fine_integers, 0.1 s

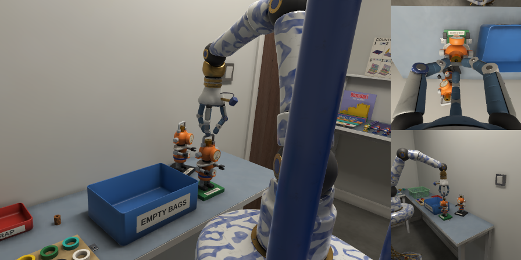R 520 -64 1033, 0 -1 -100, 21 98 -1, 26, tips 0 -21 147, 18 11 147, -18 10 147. Base. Camera -282 422 1305, 85 -45 -28, -46 -89 6
52035,-6352,103281,-3286,-31210,132,2599,0,-2088,14675,1836,1060,14665,-1814,1038,14670,0,0,0

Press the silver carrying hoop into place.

51765,-6471,102501,-3291,-31215,131,2598,0,-2103,14652,1810,1063,14607,-1806,1033,14637,0,-4,-5
